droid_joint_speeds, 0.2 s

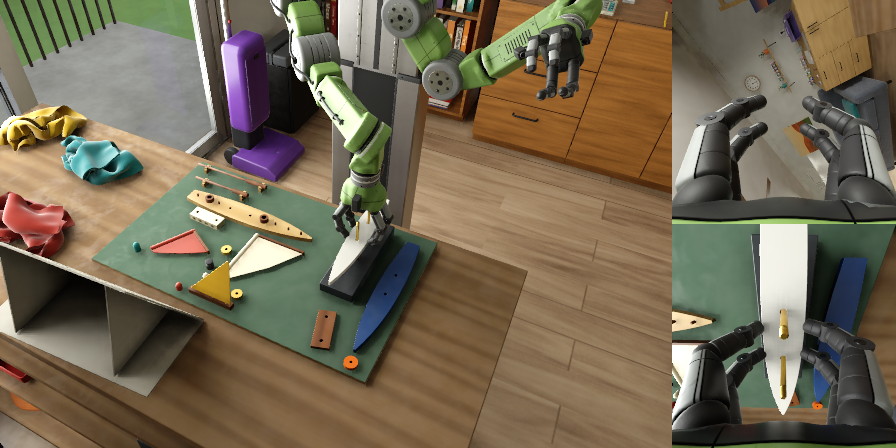R joints -47 35 10 49 142 114 97, 451 205 97, 0 0 -100, -4 100 0, 41, tips 18 -29 146, 18 28 145, -18 27 145, -18 -30 146. L joints 88 -23 52 108 121 -112 -36, 342 482 491, 100 0 -9, -8 49 -87, 39, tips 18 28 147, 18 -27 146, -18 -28 147, -18 28 147. Torso joints 815. Base. Camera 1243 534 935, -65 -32 -69, -45 89 1

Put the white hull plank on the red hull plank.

[0.00, 0.02, -0.03, -0.03, 0.03, -0.07, 0.03, 0.79, 0.000, 0.000, 0.000, 0.000, 0.000, 0.000, 0.000, 0.000, 0.000, 0.000, 0.000, 0.000, 0.00, 0.00, 0.00, 0.00, 0.00, 0.00, 0.00, 0.69, 0.000, 0.000, 0.000, 0.000, 0.000, 0.000, 0.000, 0.000, 0.000, 0.000, 0.000, 0.000, 0.000, 0.000, 0.000, 0.00]
